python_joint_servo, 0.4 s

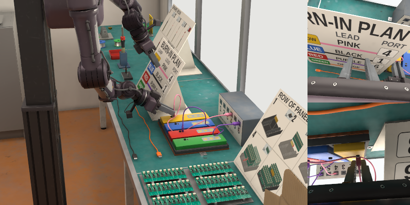R joints 5 2 -84 62 60 -24 -147, 382 68 59, 85 10 -52, -11 99 0, 11. L joints -2 68 -43 133 -36 -64 116, 339 237 205, 44 10 -89, 23 -97 0, 28. Torso joints 886. Base. Camera 146 -1762 917, 8 91 -41, 100 -10 -1
right.servo_j([0.081, 0.028, -1.462, 1.074, 1.049, -0.425, -2.562])
right.gripper.move(0.011)
left.servo_j([-0.027, 1.185, -0.745, 2.315, -0.621, -1.124, 2.030])
left.gripper.move(0.028)
torso.move(0.886)
base.move(0.000, 0.000, 0.000)

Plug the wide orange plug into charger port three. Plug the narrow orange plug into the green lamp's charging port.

right.servo_j([0.082, 0.021, -1.455, 1.045, 1.026, -0.424, -2.545])
right.gripper.move(0.000)
left.servo_j([-0.026, 1.182, -0.738, 2.312, -0.634, -1.121, 2.037])
